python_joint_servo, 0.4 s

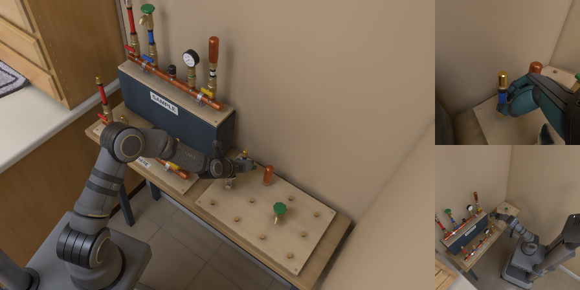R joints -4 48 -36 103 -20 -19 103, 582 -244 47, 65 17 -74, 26 -97 0, 15, tips 13 26 105, 18 53 106, 3 55 105. Torso joints 571. Base. Camera -172 -410 1105, 58 21 -78, 38 -92 4
arm.servo_j([-0.070, 0.846, -0.627, 1.804, -0.353, -0.339, 1.800])
arm.gripper.move(0.015)
arm.move_thumb(0.013, 0.026, 0.105)
arm.move_index(0.018, 0.053, 0.106)
arm.move_middle(0.003, 0.055, 0.105)
torso.move(0.571)
base.move(0.000, 0.000, 0.000)

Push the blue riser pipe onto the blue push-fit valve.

arm.servo_j([-0.071, 0.855, -0.627, 1.798, -0.346, -0.340, 1.800])
arm.gripper.move(0.009)
arm.move_thumb(0.013, 0.027, 0.104)
arm.move_index(0.018, 0.051, 0.105)
arm.move_middle(0.003, 0.046, 0.105)
